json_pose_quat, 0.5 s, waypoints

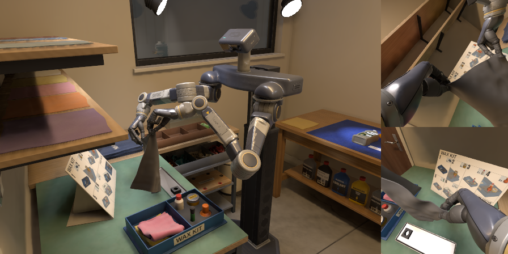R 519 -200 1037, -8 56 -82, 100 1 -9, 0, tips 16 39 126, 23 51 126, 9 52 128, -10 43 56, -22 41 51. L 538 -9 1162, 60 -14 -79, -55 64 -53, 0, tips 16 -40 126, 24 -52 126, 7 -48 126, -10 -43 56, -22 -41 51. Base. Camera 955 988 1576, -49 -80 -35, -85 53 -3
{"right": {"position": [0.519, -0.200, 1.037], "rotation": [0.238, -0.680, -0.671, -0.176], "gripper": 0.000, "thumb": [0.016, 0.039, 0.126], "index": [0.023, 0.051, 0.126], "middle": [0.009, 0.052, 0.128], "ring": [-0.010, 0.043, 0.056], "little": [-0.022, 0.041, 0.051]}, "left": {"position": [0.538, -0.009, 1.162], "rotation": [0.264, -0.375, 0.867, -0.194], "gripper": 0.000, "thumb": [0.016, -0.040, 0.126], "index": [0.024, -0.052, 0.126], "middle": [0.007, -0.048, 0.126], "ring": [-0.010, -0.043, 0.056], "little": [-0.022, -0.041, 0.051]}, "base": [0.000, 0.000, 0.000]}

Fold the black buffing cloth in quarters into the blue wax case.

{"right": {"position": [0.511, -0.210, 1.056], "rotation": [0.187, -0.690, -0.686, -0.139], "thumb": [0.017, 0.059, 0.119], "index": [0.022, 0.043, 0.122], "middle": [0.005, 0.039, 0.121], "ring": [-0.010, 0.043, 0.055], "little": [-0.021, 0.041, 0.051]}, "left": {"position": [0.527, -0.001, 1.150], "rotation": [0.187, -0.470, 0.850, -0.147], "thumb": [0.017, -0.059, 0.119], "index": [0.021, -0.043, 0.123], "middle": [0.005, -0.039, 0.121]}}
